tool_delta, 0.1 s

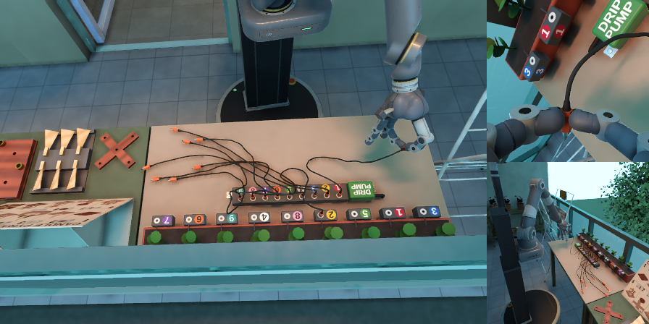R 410 838 413, 18 78 -60, -45 61 65, 3, tips 0 -16 158, 30 109 169, 0 11 160, -30 106 170. Base. Camera 1009, -6 91 41, 100 7 0

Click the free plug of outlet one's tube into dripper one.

R518484508509512490497t500513492i500502498m500479486r500494503 B500500500
